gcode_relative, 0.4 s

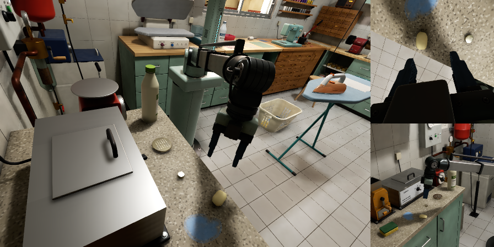R 886 -467 151, 12 -16 -98, -81 -59 0, 58. Camera 1094 -759 492, -65 47 -60, 50 86 13

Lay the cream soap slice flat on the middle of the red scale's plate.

G91 G1 X27.6 Y17.1 Z-79.2 A-2.6 B-1.7 C-15.0 S58.2
